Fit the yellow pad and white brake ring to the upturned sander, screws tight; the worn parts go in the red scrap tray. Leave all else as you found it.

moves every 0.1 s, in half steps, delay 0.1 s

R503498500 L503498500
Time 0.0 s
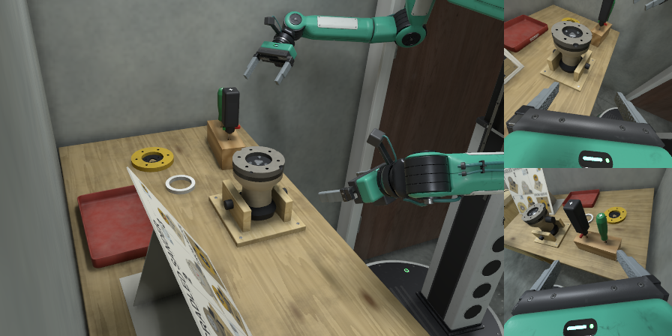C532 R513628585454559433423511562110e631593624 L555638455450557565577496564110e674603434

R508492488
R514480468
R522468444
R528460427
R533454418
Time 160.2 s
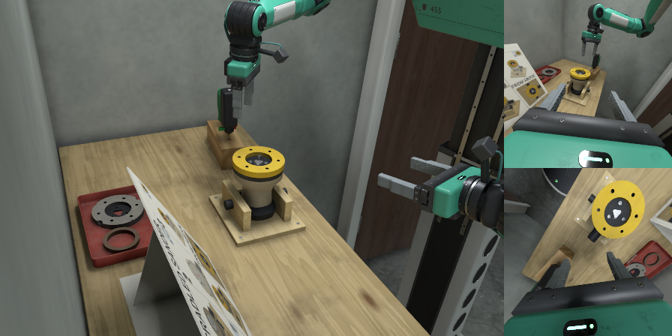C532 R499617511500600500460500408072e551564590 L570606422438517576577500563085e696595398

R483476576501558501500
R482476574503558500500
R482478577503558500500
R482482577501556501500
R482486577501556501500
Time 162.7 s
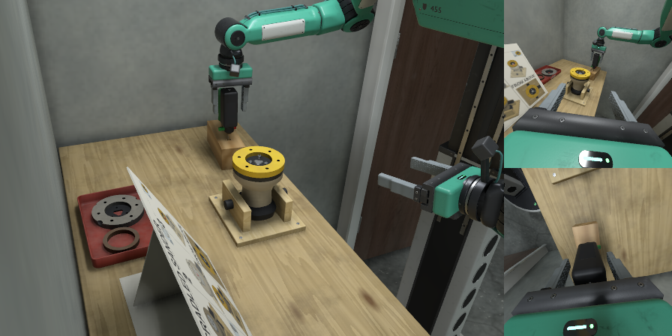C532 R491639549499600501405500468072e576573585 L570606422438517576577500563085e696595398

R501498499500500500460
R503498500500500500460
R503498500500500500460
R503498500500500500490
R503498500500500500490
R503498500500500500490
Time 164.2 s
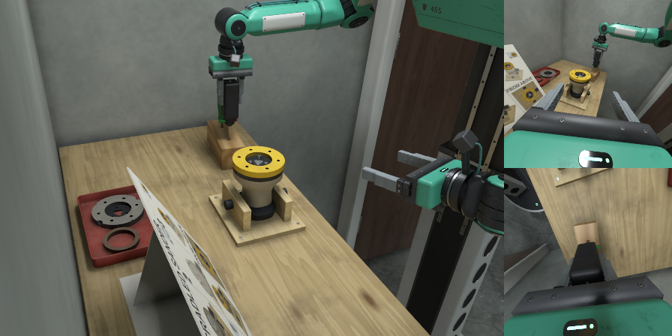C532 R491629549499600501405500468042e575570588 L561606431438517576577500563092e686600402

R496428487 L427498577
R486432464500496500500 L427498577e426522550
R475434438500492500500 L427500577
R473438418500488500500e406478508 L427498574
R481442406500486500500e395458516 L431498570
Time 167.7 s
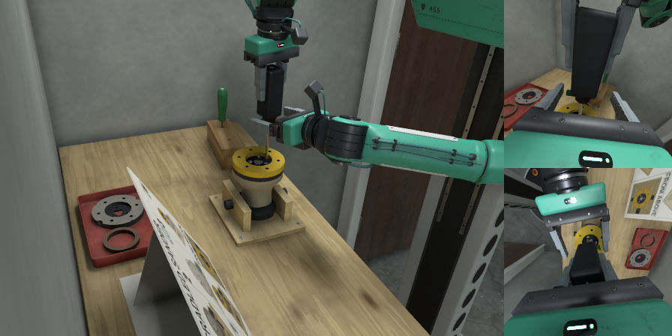C532 R514597478500600501423501436042e510560569 L515611481437518576577500564092e642605431

L504496499500500500470
hold
L503498500
R503496500499500501500
hold
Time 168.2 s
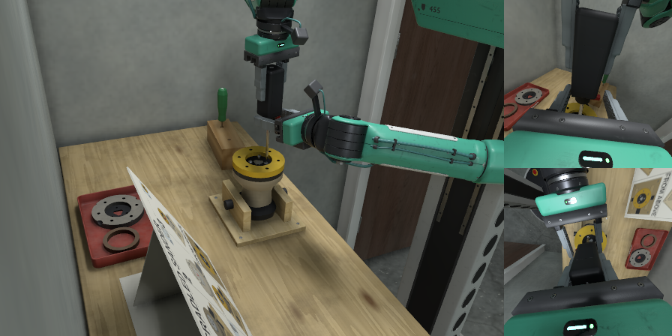C532 R514597478500600501423500436042e510560569 L515611481437518576577500564062e642605431

hold
L506498497501500501523
L516498485
L528498471
L540498458
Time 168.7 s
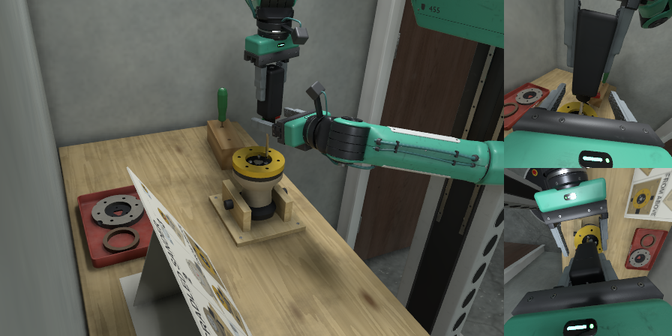C532 R514597479500600500423500436042e510560569 L517611478437517576577500564085e645605430

L547496448
L550492442
L547486445
L540486458
L529488470
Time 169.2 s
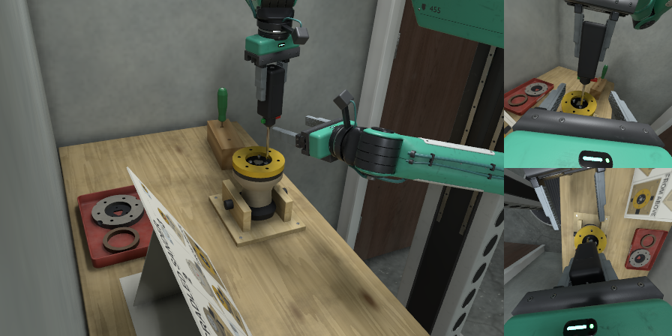C532 R514597478500600500423500436042e510560569 L528608465437517575577500564085e656606422

L518492484
hold
hold
hold
R501500499
R503508497
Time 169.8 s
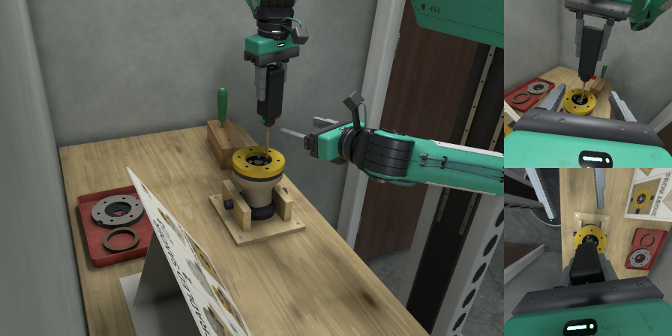C532 R514597479500600500423500436042e510560569 L530608463437517576577500564085e657606420

R503512497
R503512500
R503512500
R504512502
R503514500
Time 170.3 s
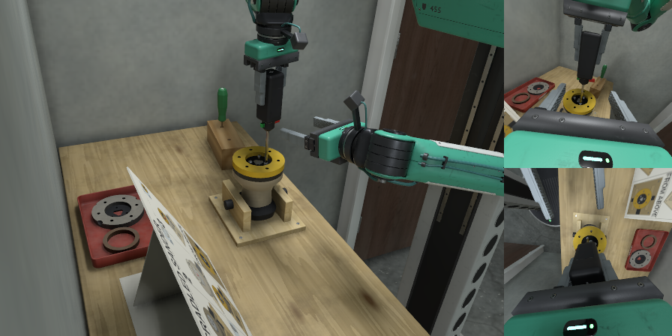C532 R514599478499600500423499436042e511560569 L530608463437517576577500564085e657606420

R503512500
hold
hold
hold
hold
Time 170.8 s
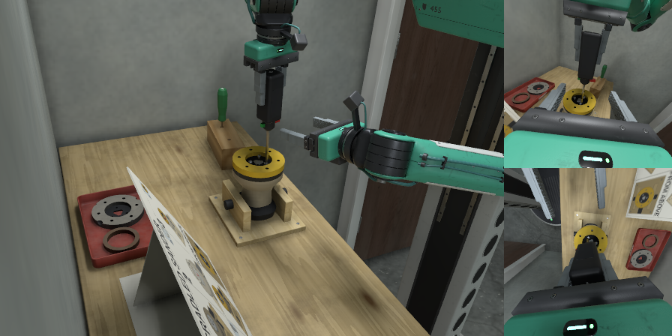C532 R514599478501600501423501436042e511561569 L530608463437517576577500564085e657606420

hold
hold
R504510499
hold
hold
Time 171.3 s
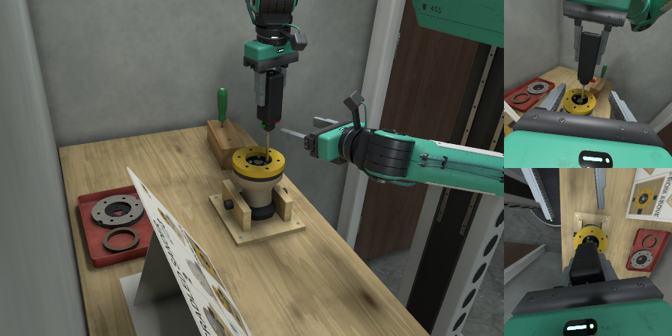C532 R513600478500600500423500436042e511560569 L530608463437517576577500564085e657606420

hold
hold
R503510497
hold
R504510502
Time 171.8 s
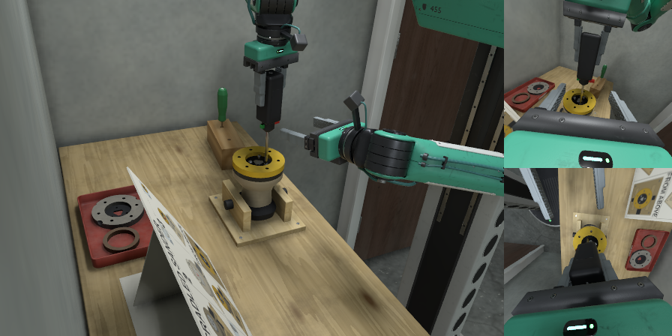C532 R513600478499600501423500436042e511560569 L530608463437517576577500564085e657606420

hold
R503510497
hold
R504510502
R504510499
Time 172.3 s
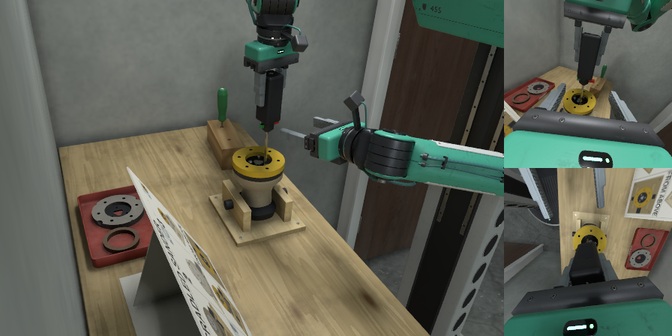C532 R514600479500600502423501436042e511561569 L530608463437517576577500564085e657606420

hold
R501510499
hold
R503510500
hold
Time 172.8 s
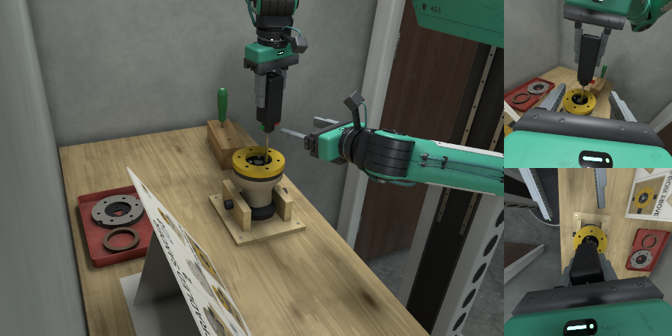C532 R514601478500600501423501436042e511561569 L530608463437517576577500564085e657606420

hold
R503508500
hold
R503510500
hold
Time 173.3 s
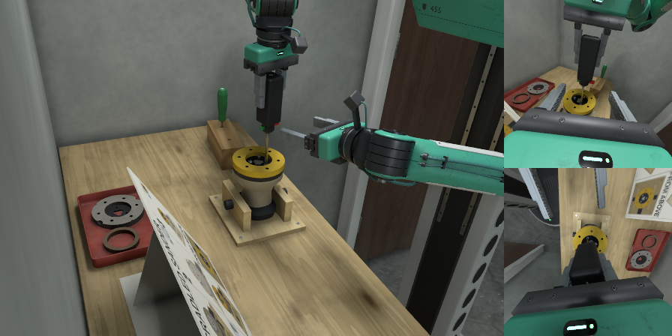C532 R514601478500600501423500436042e512561570 L530608463437517576577500564085e657606420

hold
hold
hold
hold
hold
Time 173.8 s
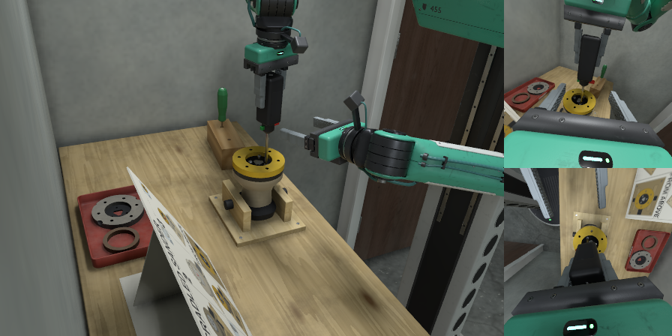C532 R514601478500600501424500435042e512560570 L530608463437517576577500564085e657606420

hold
hold
hold
hold
hold
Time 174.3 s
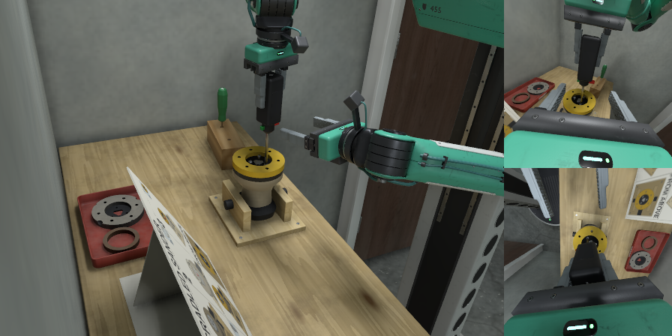C532 R514601478500600501424500435042e511560570 L530608463437517576577500564085e657606420

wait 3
R504494499
R503480500
R498464507
R494452520
R490456534
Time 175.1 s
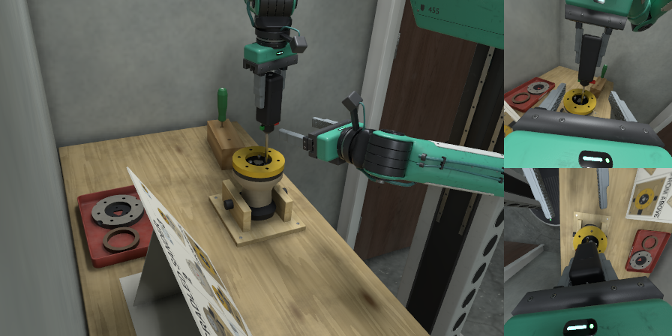C532 R512598479501600500423500436042e510557572 L529608463437517576577500564085e657606420

R490486539500500500500
R489504532
R492510518
R498508507
hold
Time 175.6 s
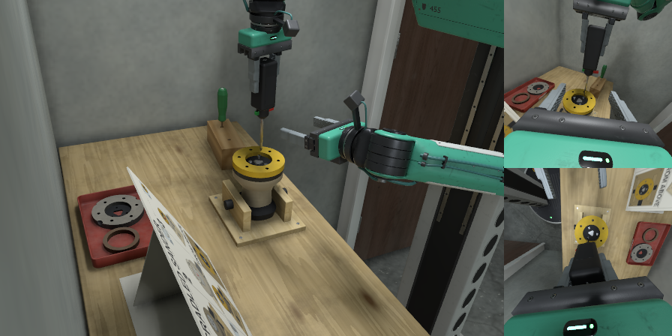C532 R510597487501600500423500436042e511547579 L530608463437517576577500564085e657606420

hold
hold
hold
hold
hold
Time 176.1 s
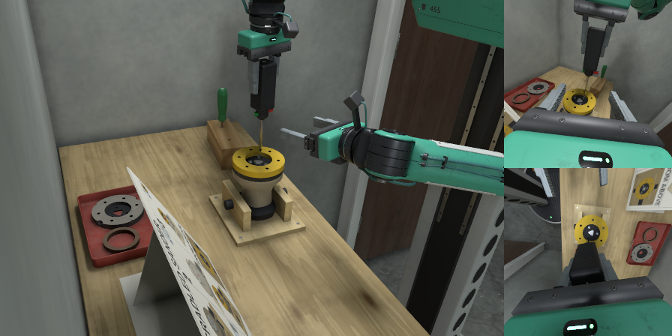C532 R510597487500600500423500436042e511547579 L530608463437517576577500564085e657606420

hold
R504498499
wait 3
R503500500
R503508500
R503512500
R503512500
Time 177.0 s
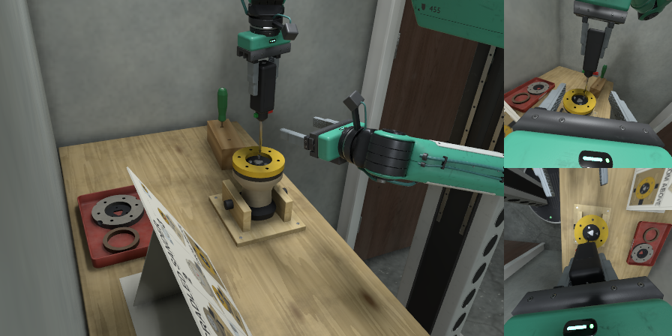C532 R510598487500600500423500436042e511547579 L530608463437517576577500564085e657606420

R503512500
R504512499
R504514499
R501512499
hold
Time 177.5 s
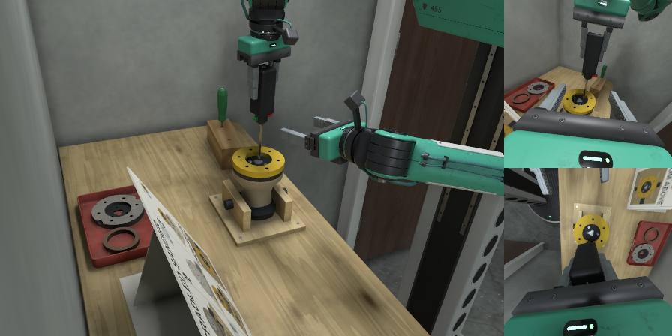C532 R510600487499600501423500436042e512548579 L530608463437517576577500564085e657606420

hold
hold
hold
hold
hold
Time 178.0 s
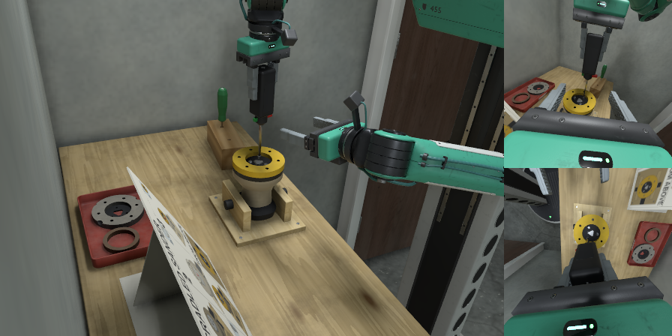C532 R510600487500600500423500436042e512548579 L530608463437517576577500564085e657606420

hold
hold
R504510499
hold
hold
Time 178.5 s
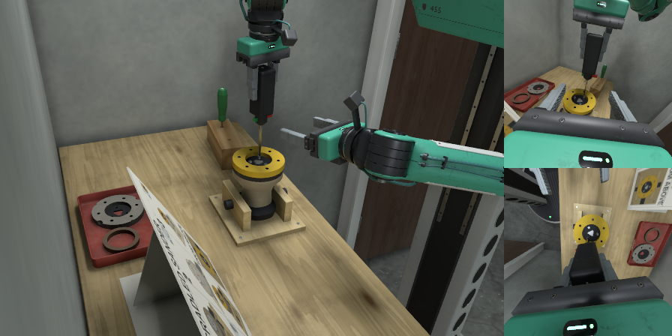C532 R510600487500600501423500436042e512549579 L530608463437517576577500564085e657606420

hold
hold
R503510500
hold
hold
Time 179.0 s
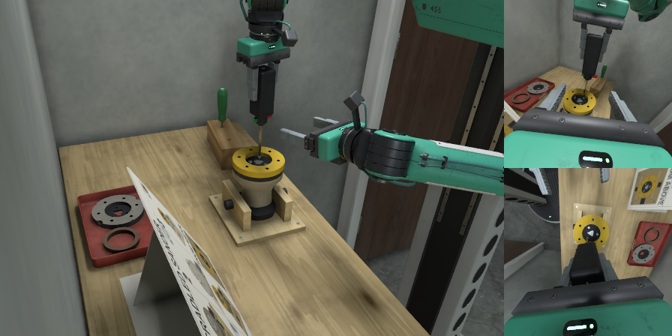C532 R510601487500600500423500436042e512549579 L530608463437517576577500564085e657606420

hold
R504510499
hold
hold
R503510500
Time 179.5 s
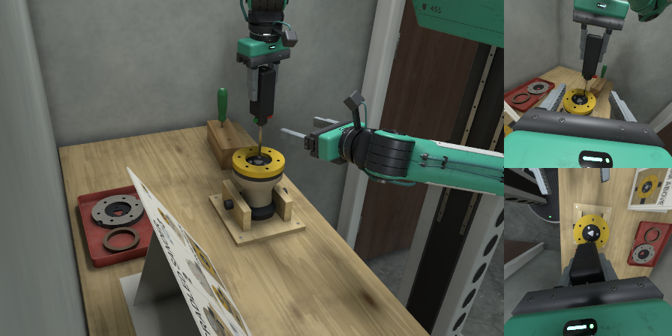C532 R510601487500600501423500436042e512549579 L530608463437517576577500564085e657606420

hold
hold
hold
R504510499
hold
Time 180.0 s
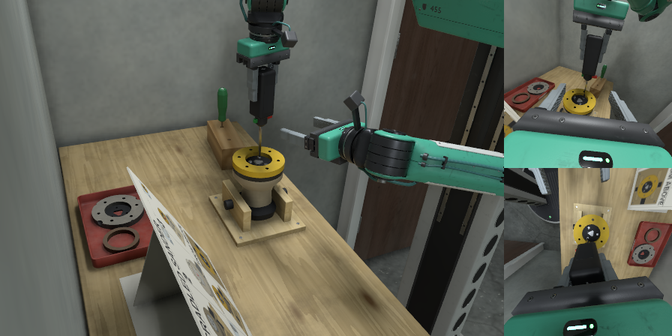C532 R510601487500600500423500436042e512549579 L530608463437517576577500564085e657606420

hold
hold
R504510499
hold
hold
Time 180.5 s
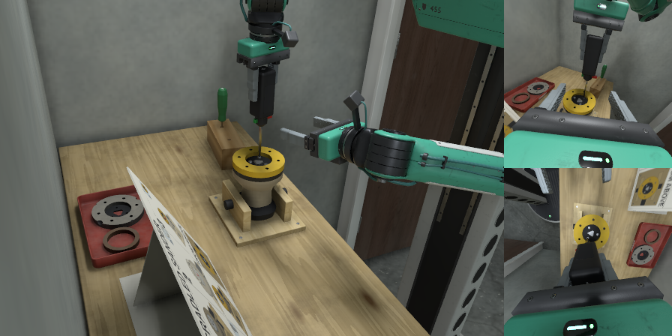C532 R510601487500600500425500434042e512549579 L530608463437517576577500564085e657606420

hold
hold
R503512500
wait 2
R503496500
R501480499
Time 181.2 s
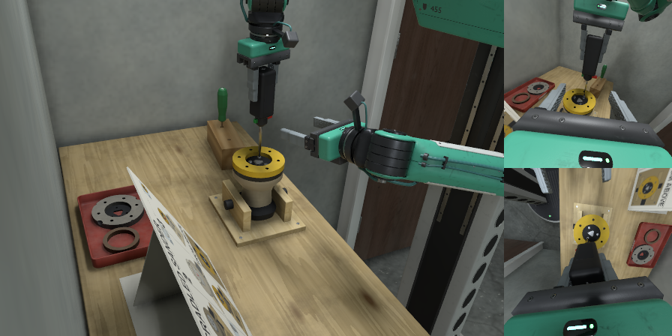C532 R510601487500600500424500435042e512548579 L530608463437517576577500564085e657606420

R497464491497504500500
R492450483
R484450468
R482484463
R483504470
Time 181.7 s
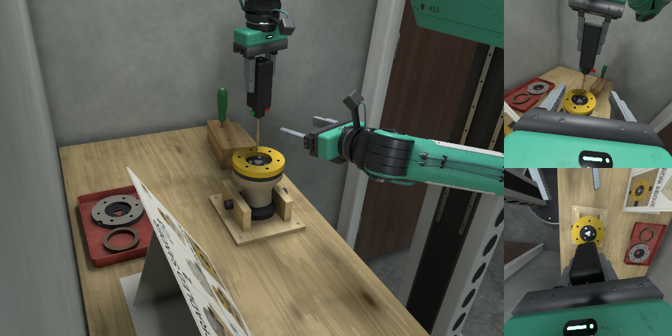C532 R507594483500600499423499436042e509552574 L530607463437517576577500564085e658606420

R489510483
R497508494
hold
hold
hold
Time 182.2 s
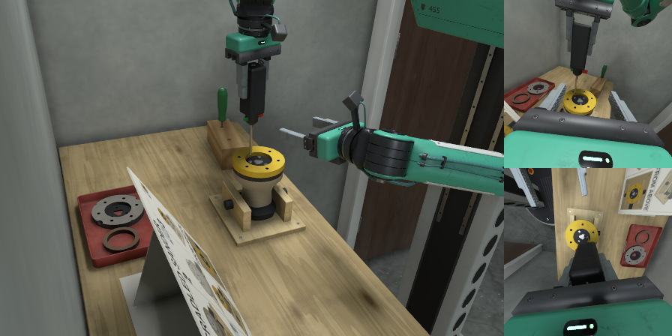C532 R505597480500600499423500436042e509555572 L530608463437517576577500564085e657606420

hold
hold
R501500501
R503508503
R503512503
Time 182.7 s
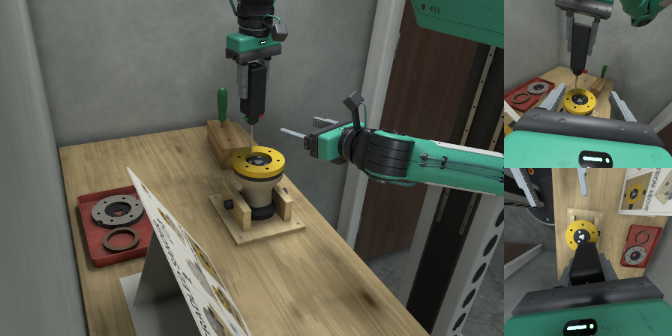C532 R504597480500600499423500436042e509555572 L530608463437517576577500564085e657606420

R504512502
R503512500
R504512499
R504512499
hold
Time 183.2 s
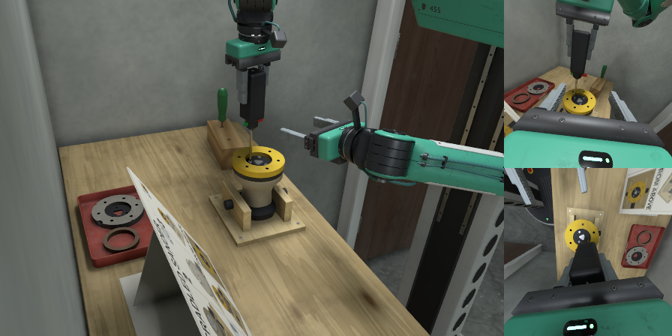C532 R505600480500600499423500436042e510556572 L530607463437517576577500564085e657606420

hold
hold
hold
R503510500
hold
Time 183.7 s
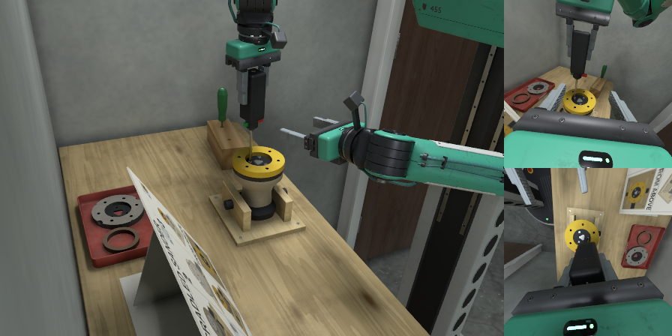C532 R504600480500600499423500436042e510556572 L530608463437517576577500564085e657606420

hold
hold
hold
R503510500
hold
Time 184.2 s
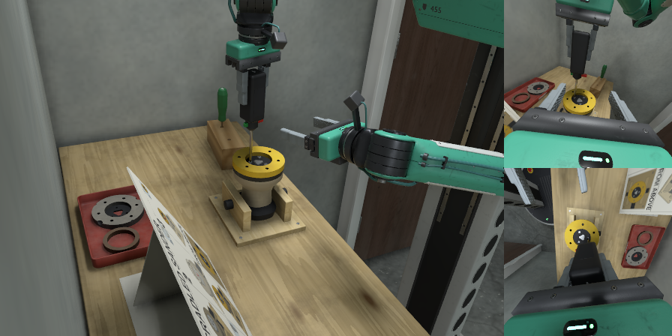C532 R504600480500600499423500436042e510556572 L530608463437517576577500564085e657606420

R503510500
hold
R504510499
hold
R503512500
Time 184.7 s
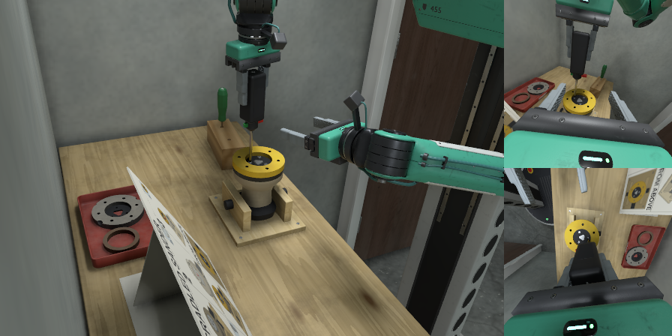C532 R504601480500600499423500436042e510556572 L530608463437517576577500564085e657606420

R503510500
hold
R503510500
hold
R503510500
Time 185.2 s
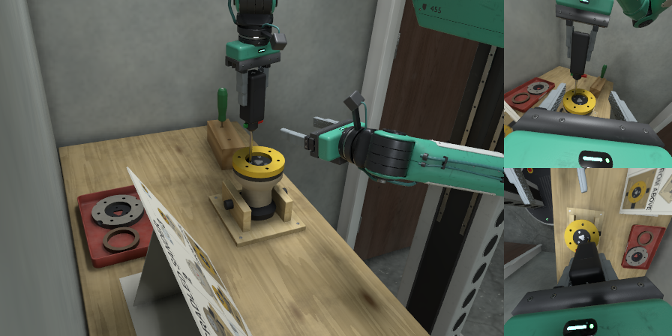C532 R504601480500600499423500436042e510556572 L530608463437517576577500564085e657606420

hold
R504510499
R503512500
hold
R503510500
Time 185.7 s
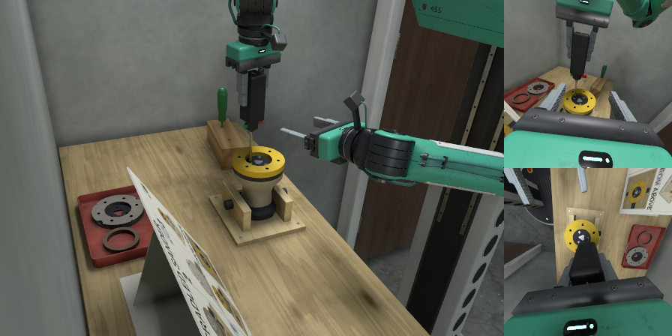C532 R504601480500600499423500436042e510556572 L530608463437517576577500564085e657606420

hold
hold
R503512500
hold
hold
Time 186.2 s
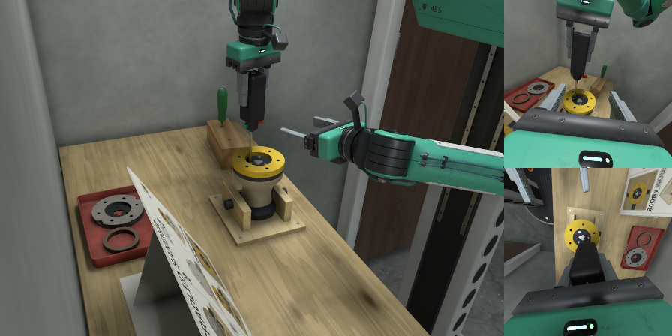C532 R505601480500600499425499434042e510556573 L530607463437517576577500564085e657606420

R501510499
hold
hold
hold
R503492500
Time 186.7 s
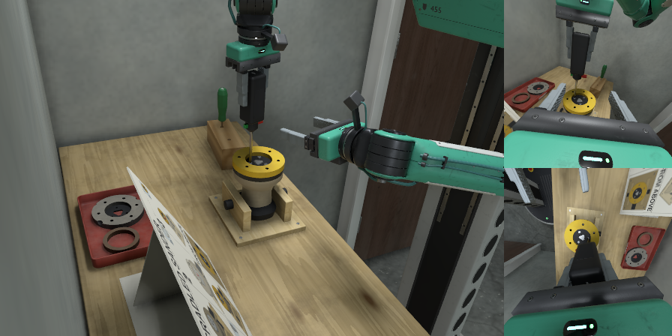C532 R504601480500600499424500435042e510556572 L530608463437517576577500564085e657606420

R503472500
R501454507
R501438518501506501500
R498454545501508501500
R492480568500510500500
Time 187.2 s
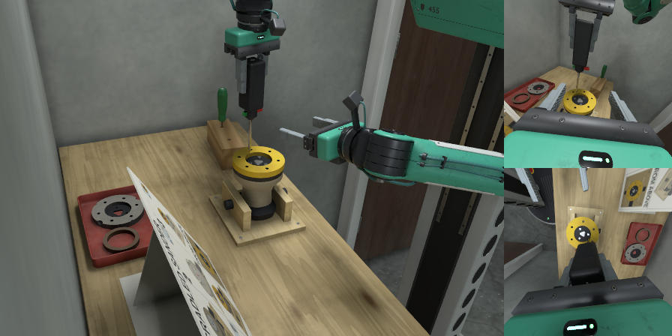C532 R504593484500600499422500438042e509548577 L530607463437517576577500564085e658606420

R489492568500510500500e503364568
R490498553501508501500e486350541
R494500538501506501500e462318506
R498500530500504500500e451290471
R499498531501506499500e459304453
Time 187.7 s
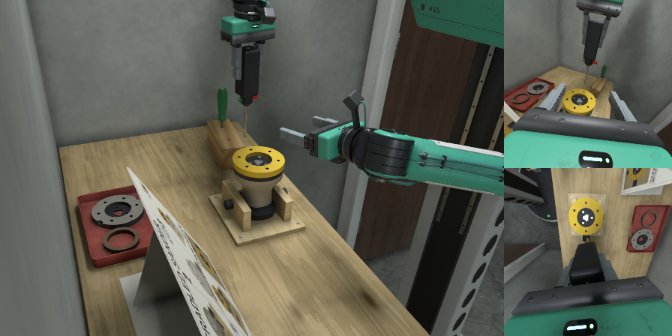C532 R501593498500600499418499443042e504505584 L530607463437517576577500564085e657606420

R494498541500508500500
R489504568500512500500
R484510594501516501500
R482514607501518501500
R482516607501518501500
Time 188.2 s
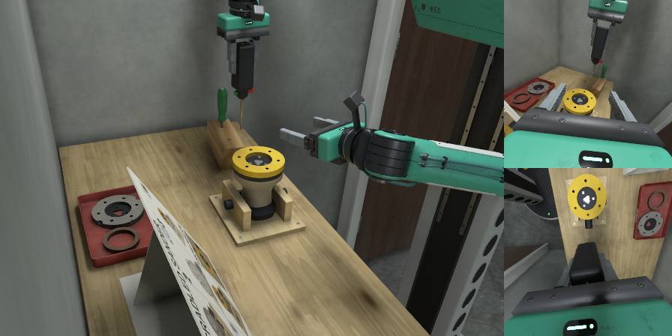C532 R497596516500600500412500452042e505471576 L530608463437517576577500564085e658606420

R481520603501516501500
R482524601503516500500
R484528600503516500500e503484492
R484532594501516501500e496498493
R489540576501514501500
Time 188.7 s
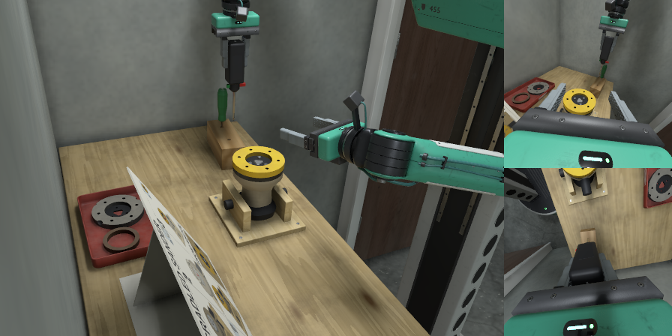C532 R492603540500600500407500464042e508463575 L530608463437517576577500564085e657606420

R494544555
R499544531500504500500
R502538511
R506522500
R504506499
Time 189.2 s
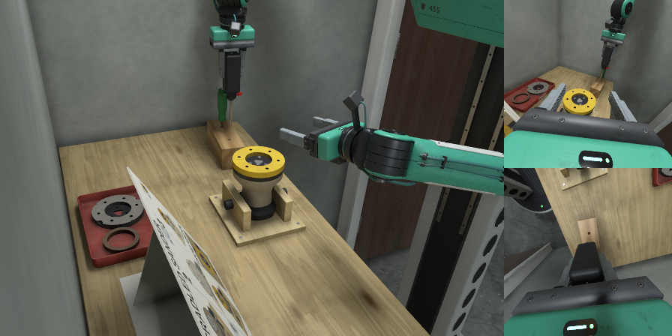C532 R490615550500600500405500470042e506472578 L530608463437517576577500564085e658606420

hold
hold
hold
hold
R500480489
R498470480
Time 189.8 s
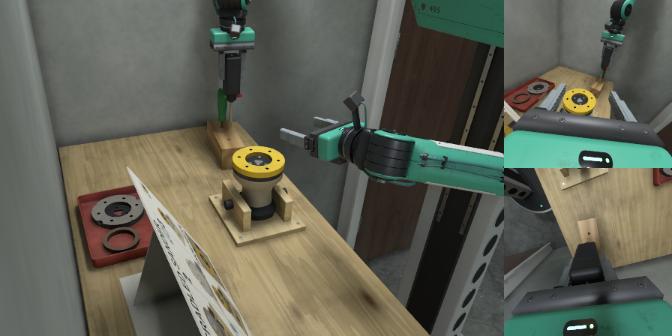C532 R490615550500600500405500470042e506472578 L530608463437517576577500564085e657606420

R498488483
R500516492500498500500
R501520499
R503508500
hold
